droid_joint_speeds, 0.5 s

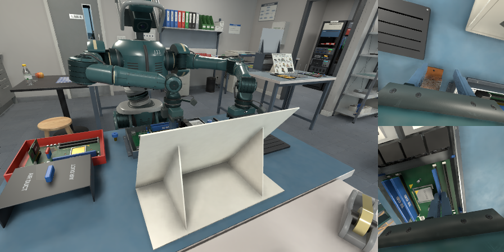R joints 92 10 -98 87 -88 82 -13, 444 25 55, 0 0 -100, 100 0 0, 5. L joints 91 45 -97 78 -88 84 33, 542 289 56, -1 0 -100, 0 -100 0, 63. Torso joints 399. Base. Camera 1068 -214 419, -80 40 -44, 43 90 5

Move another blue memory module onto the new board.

[-0.03, 0.00, -0.02, -0.01, -0.03, -0.03, 0.00, 1.00, 0.00, 0.00, 0.00, 0.00, 0.00, 0.00, 0.00, 0.42, 0.000, 0.000, 0.000, 0.000]
